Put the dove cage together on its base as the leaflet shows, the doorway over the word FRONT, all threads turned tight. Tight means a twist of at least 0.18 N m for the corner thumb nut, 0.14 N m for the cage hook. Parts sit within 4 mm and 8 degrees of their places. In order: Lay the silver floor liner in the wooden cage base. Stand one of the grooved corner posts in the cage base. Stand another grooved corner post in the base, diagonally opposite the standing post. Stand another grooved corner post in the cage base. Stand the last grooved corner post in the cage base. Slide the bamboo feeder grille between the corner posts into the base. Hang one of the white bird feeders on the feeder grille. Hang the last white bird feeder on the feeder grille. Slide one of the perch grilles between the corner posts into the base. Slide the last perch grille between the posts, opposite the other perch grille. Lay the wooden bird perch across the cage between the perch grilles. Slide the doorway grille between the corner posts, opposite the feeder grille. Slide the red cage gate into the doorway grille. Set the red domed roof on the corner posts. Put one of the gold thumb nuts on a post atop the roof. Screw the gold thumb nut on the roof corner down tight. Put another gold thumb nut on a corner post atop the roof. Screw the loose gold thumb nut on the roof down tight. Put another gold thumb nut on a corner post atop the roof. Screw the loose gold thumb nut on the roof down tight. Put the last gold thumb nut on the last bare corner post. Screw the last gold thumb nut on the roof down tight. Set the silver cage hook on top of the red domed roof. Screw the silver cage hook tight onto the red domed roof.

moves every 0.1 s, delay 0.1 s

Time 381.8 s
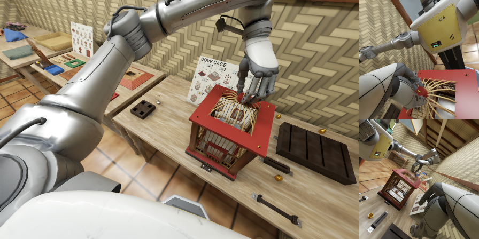C550 R657565295470594516417466544036t513515634i516587636m507547580r489544572e650522206 L550561321501600497479503598023t516465636i526426637m507425639r489418631e463529345

L498500499
L498500499
L499500499
L499500499
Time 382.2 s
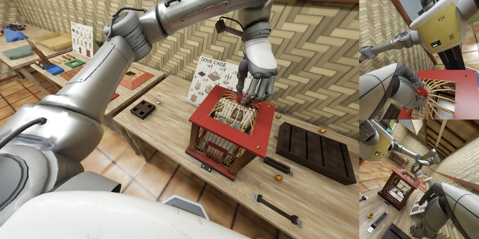C550 R657565295470594516417466544036t513515634i516587636m507547580r489544572e650522206 L550562321501600497479503598023t516465636i526426637m507425639r489418631e463529345

L498500499
L498501499
hold
L499501499
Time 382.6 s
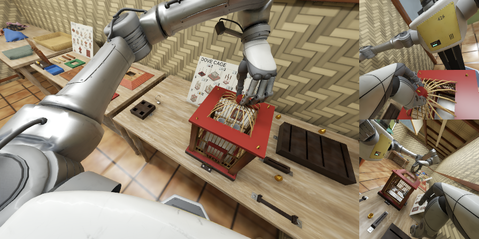C550 R657565295470594516417466544036t513515634i516587636m507547580r489544572e650522206 L550563321501600497479503598023t516465636i526426637m507425639r489418631e463530346

hold
L499501499t501495498
Lt502492497
L499501499t502492497
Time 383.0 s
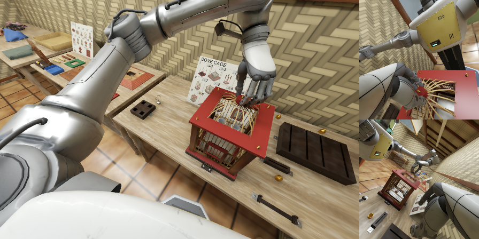C550 R657565295470594516417466544036t513515634i516587636m507547580r489544572e650522206 L550563321502600497479503598024t516467636i526427637m507426639r489418631e463531346

Lt502488497
L499501500499499500500t503483496m500506498
L498502500t504478494
L498501500
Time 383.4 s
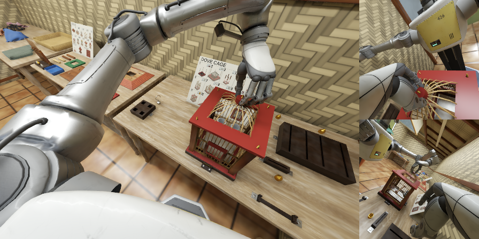C550 R657565295470594516417466544036t513515634i516587636m507547580r489544572e650523206 L550564321502600497478504598024t515469635i526429637m506428638r489418631e463531346

hold
L499498499
hold
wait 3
L498500499t501496499i499507498m500505498
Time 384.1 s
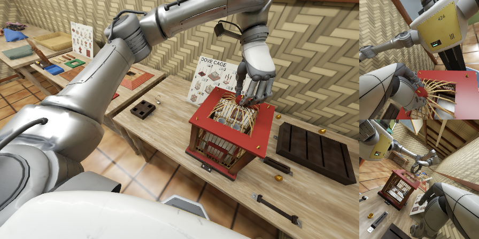C550 R657565295470594516417466544036t513515634i516587636m507547580r489544572e650522206 L550563321501600496478504598024t516467635i526428637m506426638r489418631e462531346

Lt500499500i500502500m500502500
Lt500499500i500499500m500499500
Lt500499500r500499500
Lt500499500i500499500m500499500r500498500
Lt500500499i500499500m500499500
Lt500502500i500497500m500497500r500496500
Lt499506499i499495499m500495499r500493500
Lt499508499i499495499m500495498r500491500
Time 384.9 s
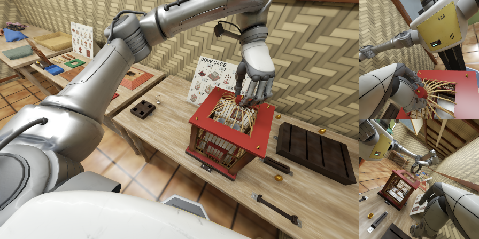C550 R657565295470594516417466544036t513515634i516587636m507547580r489544572e650522206 L549564321501600496478504597030t515470635i526424637m507423638r489415631e462531346

Lt499508499i499495499m500496498r500491500
Lt499504499i500498499m500499498r500495500
L499499499r500499500
Lr500501500
Lm500501500r500502500
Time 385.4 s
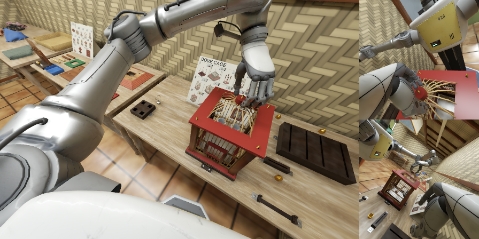C550 R657565295470594516417466544036t513515634i516587636m507547580r489544572e650522206 L550564321501600496478504597042t514478634i525420635m507419635r489406631e462531346

Lr500503500
Lr500503500
Lr500503500
Lr500503500
Lr500503500
Lr500503500
Lr500503500
Lr500503500
Rt499497501i501503500m500500504 Lr500503500
Rt498490502i504512501m499502522
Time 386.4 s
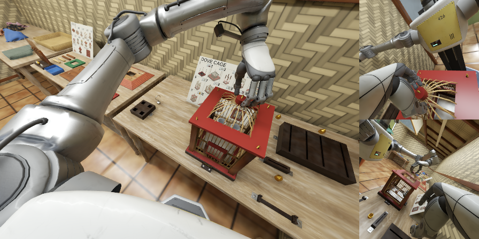C550 R657565295470594516417466544036t513515634i516587636m507547580r489544572e650522206 L550564321501600496478504597042t514478634i525420635m506420635r489414631e462531346

Rt497482501i505520500m498524545 Lr500503500
Rt497480499i506519499m500557547
Rt498486498i506511499m501560529 Lr500503500
Rt499493498i504505499m502536509
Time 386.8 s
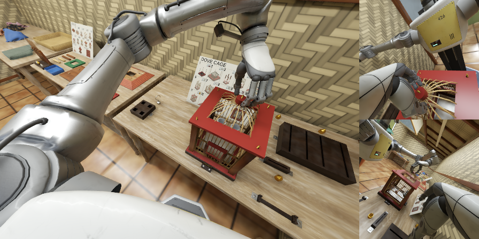C550 R657565295470594516417466544076t510497635i521607636m505572627r489544572e650522206 L550564321501600496478504597042t514478634i525420635m506420635r489417631e462531346

Rm501516500 Lr500502500
hold
R498500501500501500500t501504500i501500500m500499499 L498498499
R498506508499506500500t501507501i500496501m500493500 L498490499
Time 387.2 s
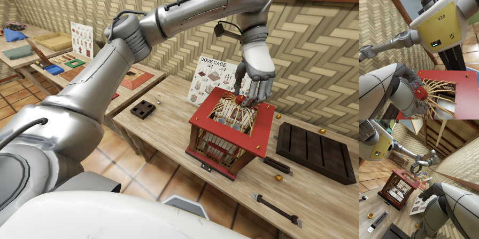C550 R657565295470594516417466544104t509490633i525612635m507612636r489544572e650522206 L550564321501600496478504597042t514478634i525420635m506420635r489420631e462531346

R498513517497512499500t501510500i500492500m500489500 L498481499
R498520528496518498500t502510500i500490500m500489500 L499471499
R497525536495523498500t502510500i500490499m500489500 L499463499e507479494
R497529539495526498500t502510500i500491500m500490500 L499458499e508474492
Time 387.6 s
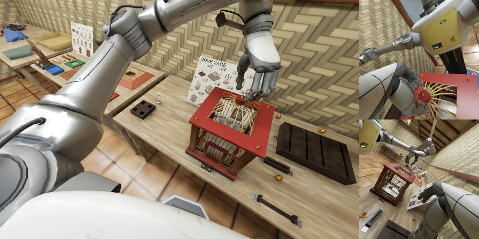C550 R657571303473595517425469558085t511501634i525603636m507601635r489544572e650523207 L550556321502600496478504597042t514478634i525420635m506420635r489420631e463527345

R497530541495527498500t502510500i500490500m500490500 L498455499
R497531542495528497500t502511500i500490500m500489500 L498454499
R498531543495528497500t502511501i500490500m500489500 L499454499
R497531543495528497500t501509501i500490500m500495500e501501528 L499458499e511475488
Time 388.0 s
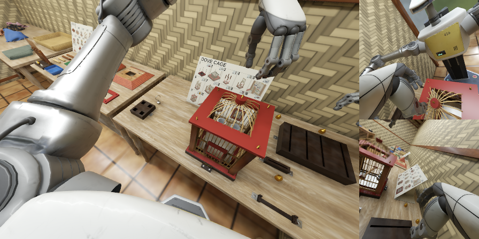C550 R656585321482597515453478586059t513514634i525590636m507587635r489544572e651525212 L549537321502600496478504597042t514478634i525420635m506420635r489420631e466516342

R497530543495528497500t500502500i500495500m500495500 L498464499
R497528542496527496500t500503500i500495500 L498473499
R496527540496526496500t500504499m500496499r500500499 L498481499
R496527541496525497500t500501500m500499500r501500500 L499489499
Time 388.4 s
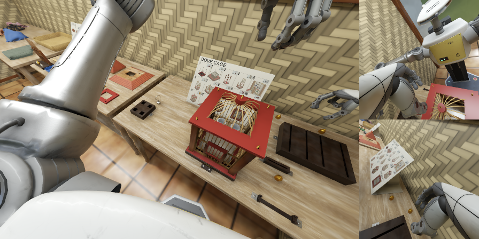C550 R657599339490599511491488599043t514521634i525581636m507579635r489544572e651526226 L550521321502600496478504597042t514478634i525420635m506420635r489420631e469507337

R496528542496526497500t500501500
R497530543496527497500t500499500
R498531543496527497500r499500500
R499533536496523497500r499500500e482528554
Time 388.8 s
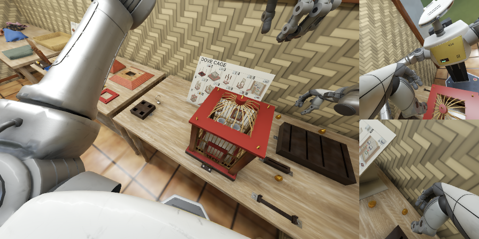C550 R656612357496600505529497596039t514523634i525579636m507578635r490544572e647531246 L550519321501600496478504597042t514478634i525420635m506420635r489420631e470506336

R498534527497518497500
R498530516499511497500
R499525505500504498500
R500515500
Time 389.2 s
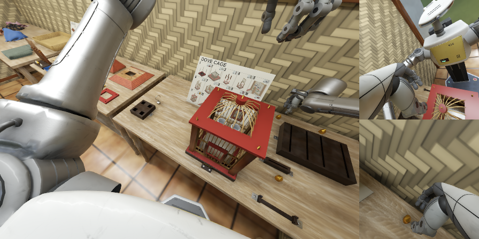C550 R656627369499600500553501585040t514523634i525579636m507578635r489543571e641541263 L550519320501600496478504597042t514478634i525420635m506420635r489420631e470506335

hold
R499499499
L497499500
hold
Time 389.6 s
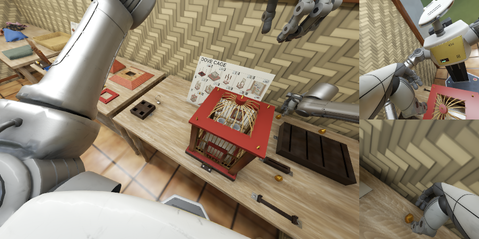C550 R656631369500600500554500584040t514523634i525579636m507578635r489543571e641545265 L550519320501600496478504597042t514478634i525420635m506420635r489420631e470506336

hold
hold
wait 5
L498499498
hold
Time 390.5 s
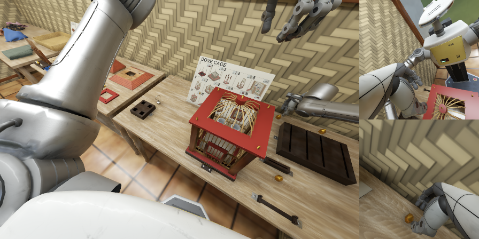C550 R656631369500600500554500584040t514523634i525579636m507578635r489543571e641545265 L550519320501600496478504597042t514478634i525420635m506420635r489420631e470506336

hold
R498507499500501500500
R498516499
R498521500 L498500500
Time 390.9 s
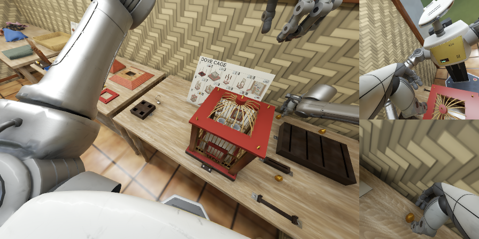C550 R656633369500600500554500584040t514523634i525579636m507578635r489543571e641546265 L550519320501600496478504597042t514478634i525420635m506420635r489420631e470506336

R498521500
R499517499e495512508
R499512499
R498505499
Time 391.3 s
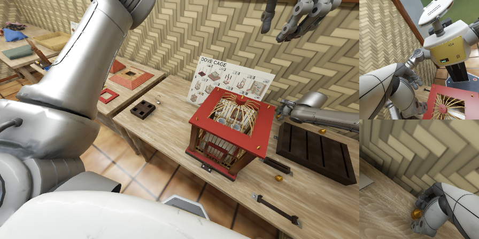C550 R656642369500600500554500584040t514523634i525579636m507578635r489543571e639551267 L550519320501600496478504597042t514478634i525420635m506420635r489420631e470506336

hold
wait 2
Rt500503500i500496500m500497500
Rt501504500i500495500m500495500
Rt501504500i500494500m500495500
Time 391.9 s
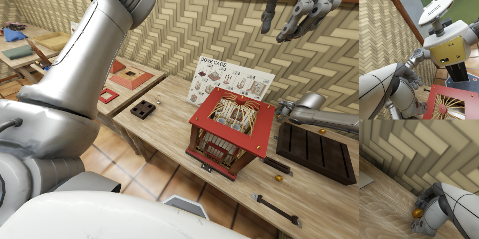C550 R656643369500600500554500584039t514523634i525579636m507578635r489543571e639552267 L550519320501600496478504597042t514478634i525420635m506420635r489420631e470506336

Rt501504500i500494500m500495500
Ri500494500m500495500
Rt501503500i500494500m500495500
Rt501503500i500493499m500495500
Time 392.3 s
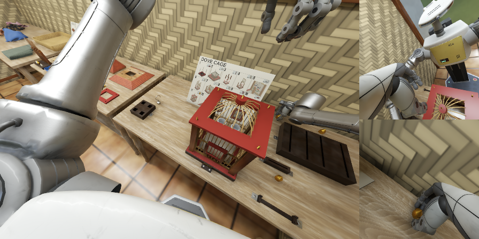C550 R656643370500600500554500584027t515528634i526572636m507571635r489543571e639552267 L550519320501600496478504597042t514478634i525420635m506420635r489420631e470506336

Rt501503500i500493499m500495500
Rt501504500i500494500m500495500
Rt500499500i499500500m500499500
Rt500507499i499498499m500498499r500500499
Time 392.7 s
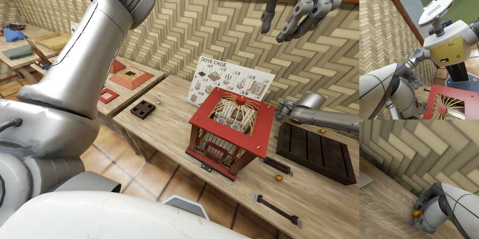C550 R656643369500600500554500584020t515530634i526566636m507566636r489543571e639552267 L550519320501600496478504597042t514478634i525420635m506420635r489420631e470506336

R499500499t501514496i499495497m500495497r500500497
Rt502518495i499492497m500493496
Rt501517495r500500497
Rt501517495i499491497m499492497r500500497
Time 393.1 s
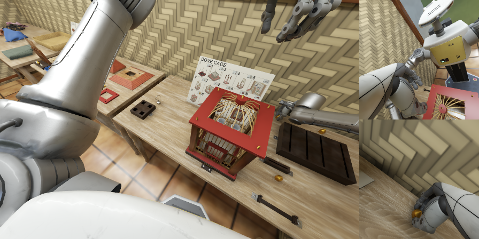C550 R656643369500600500554500584018t515532634i526566635m507565635r489544569e639552267 L550519320501600496478504597042t514478634i525420635m506420635r489420631e470506336

Rt501516495r500500497
Rt501516495r500500497
Rt501516495m500493497r500501497
Rt501516495r500501497
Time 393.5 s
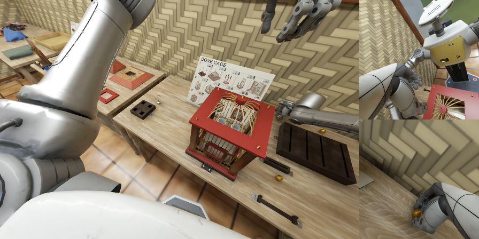C550 R656643369500600500554500584017t516532634i526565635m506564635r489544565e639552267 L550519320501600496478504597042t514478634i525420635m506420635r489420631e470506336

Rt501516495r500501497
Rt501516495
Rt501516496i498491498r500501498
Rt501516496
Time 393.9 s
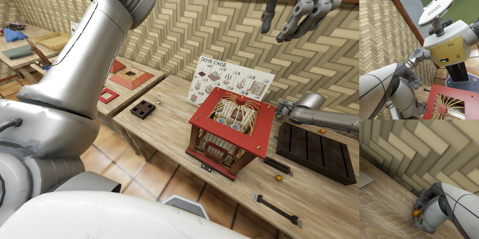C550 R656643369500600500554500584017t516532634i526565635m507564635r489545561e639552267 L550519320501600496478504597042t514478634i525420635m506420635r489420631e470506336

Rt501516495r500502499
Rt501517495
Rt501517495
Rt501517495
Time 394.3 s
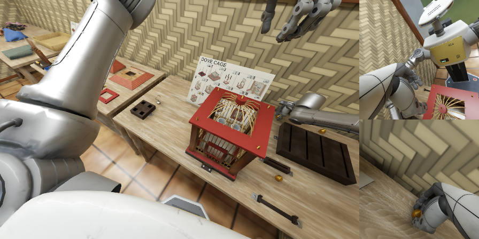C550 R656643370500600500554500584017t515532634i526565635m507564635r489547560e639552267 L550519320501600496478504597042t514478634i525420635m506420635r489420631e470506336

Rt501517495
Rt501517495
R499493499t501517495 L496501502500497499500
R499482499t501517495 L491503509499491498500
R498468500t501517495 L484505517498484497500
R497456499t501517496i498491497 L477508524498478496500e454510511
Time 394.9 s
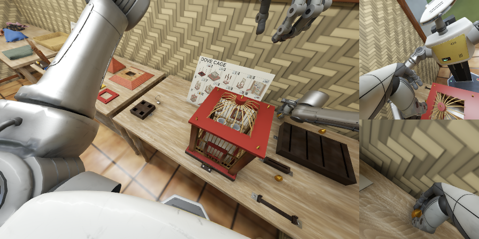C550 R656638369500600500554500584017t515532634i526565636m507564635r489547560e639550266 L547520323503600496469505595042t514478634i525420635m506420635r489420631e466507337

R498448499t501517496 L473510528498474494500e445510509
R499445499t501517495 L472511530497472494500e443512506
R499444499t501517495 L473511531497471494500
R499445499t501517495e497471497 L474511532497470494500
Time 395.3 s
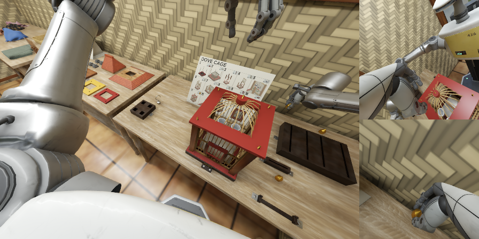C550 R656616369500600501555500584017t515532634i526565636m507564635r489547560e642538262 L538524336513599495435512575042t514478634i525420635m507420635r489420631e444511341

R498447499500499500500t501517495e496472497 L474511531497470494500
R494449498500497500500t501517495m500494498 L473511531497471494500
R489453497499494500500t501517495 L473512531498471495500
R484459497499490500500t501516495 L473512531498471495500
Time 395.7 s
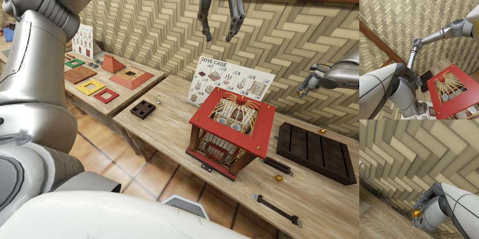C550 R655594369500600501552499586017t515532634i526565636m507565635r489547560e641525258 L527530350522597498410521539042t514478634i525420635m507420635r489420631e420515338

R479465497500485500500t501516495 L474512531498471494500e459502482
R473471496500481500500t501516495m499493497 L474511530498470494500e463498480
R467476495500478500500t501516495 L475511529498471495500e469498481
R463481494500474500500t501516495 L477511528498473495500
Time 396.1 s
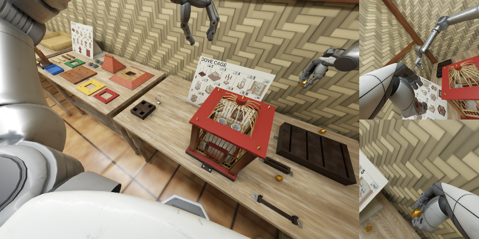C550 R645580368501600501529499596017t516532634i526565636m507565635r489547560e642519254 L516535364529596506404529496042t514478634i525420635m507420635r489420631e401515330

R459485494499471501500t501516495 L481509523498477496500
R456488494499469501500t501516495 L486506517499483497500
R455489494500469501500t501516495e497499506 L491504510500490498500
R456488493500469501500t500516495e496500509
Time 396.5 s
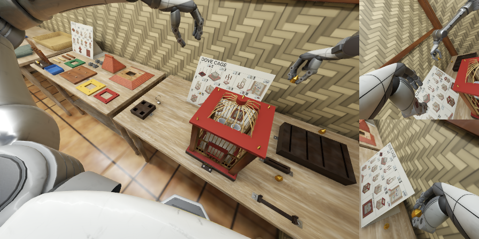C550 R627574366501600500486500599017t516532634i526565636m506565635r489547560e642517252 L509539374531594512412534467042t514478634i525420635m507420635r489420631e392515324

R455487493500468501500t500516495e495503513
R455489493499468501500t500516495e493505518 L500499499
R455489494499469501500t500516495
R455488494499469501500t500516495
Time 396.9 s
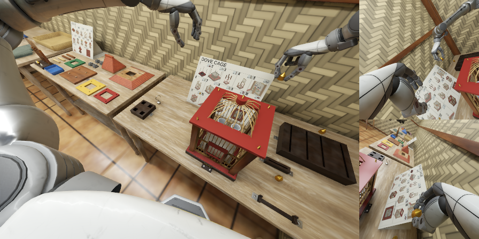C550 R608569363500600501442500582017t516532634i526565636m506565635r489547560e640516256 L509539375532594513413534465042t514478634i525420635m507420635r489420631e392515323

R455489493499469500500t500516495
R455489493499469500500t500516495
R455489493499468501500t500516495e481505532
R455489494499468501500t500516495e477503534
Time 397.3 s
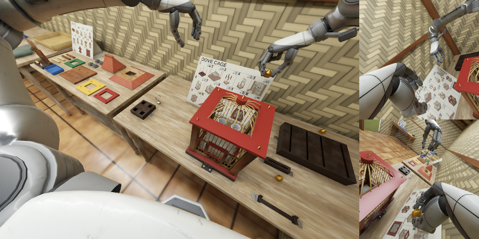C550 R588564360501600501411500546017t516532634i526565636m506565635r489547560e636519265 L509539375531594513413534466042t514478634i525420635m507420635r489420631e392515323

R455488494499469501500t500516495e474503535
R455488494499469500500t500516495i498490496e470502535
R455489493499469500500t500516495
R455489493499469500500t500516495
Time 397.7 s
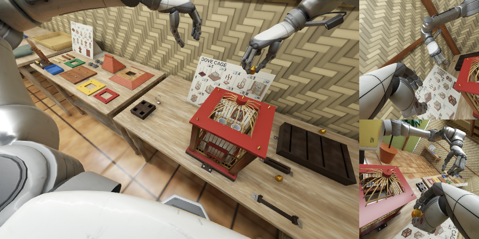C550 R567558357500600500400500495017t515532634i526565635m506564635r489547560e623519282 L509539375531594513413534465042t514478634i525420635m507420635r489420631e392515323

R455489493500469500500t500516495m500494498
R456490493500469500500t500516495e457499533
R461497493499473500500t500516495e459501529
R468508495499478500500t500516495e466507523
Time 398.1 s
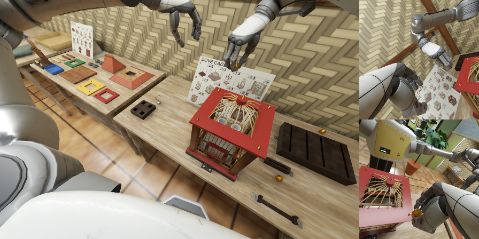C550 R550555355500600501410500455017t516532634i526565635m506564635r489547560e611519292 L509539375531594513413534465042t514478634i525420635m507420635r489420631e392515323

R479522496500485500500t499516495
R491534497500493500500t499516495
R499537497t499516495
R501529498t499516495e502516503
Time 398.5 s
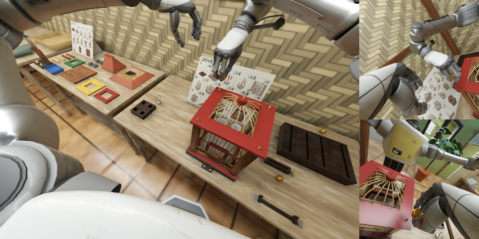C550 R542566354500600500420500440017t515532634i526565635m506564635r489547560e603524298 L509539375532594513413534465042t514478634i525420635m507420635r489420631e392515323

R501518498t499516495e500509503
Rt499516495
R500500498t499516495
Rt499516495
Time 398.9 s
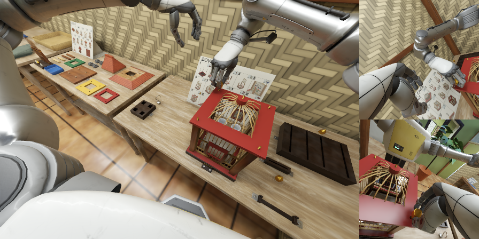C550 R542573354500600500420500440017t515532634i526565635m506564635r489547560e604528298 L509539375532594513413534466042t514478634i525420635m507420635r489420631e392515323

Rt499516495m500494497
Rt499516495
Rt499516495
Rt499517495i498491497
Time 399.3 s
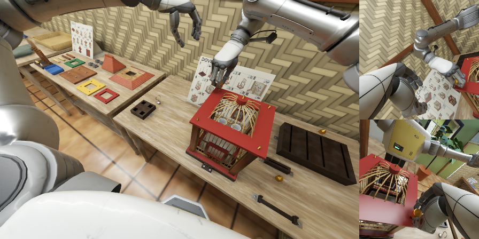C550 R542573354500600500420500440017t515532634i526565635m507564635r489547560e604528298 L509539375532594513413534465042t514478634i525420635m507420635r489420631e392515323

Rt499517495
Rt499516495
Rt499516495
Rt499516495
Rt499516495
Rt498516495
Rt498516495
R502500498t498516495 L503499498500499500500
R503500497t498516495
Rt498516495
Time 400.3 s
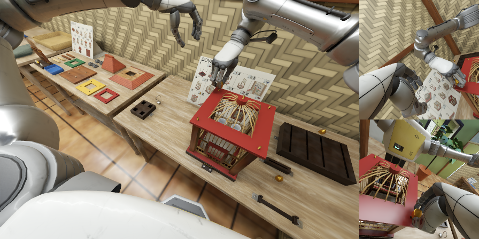C550 R543573354500600500420500440017t515532634i525565635m507564635r489547560e605528298 L509539375532594513413534465042t514478634i525420635m507420635r489420631e392515323

Rt498516495
Rt498516495
Rt498516495
R501501498t498516495
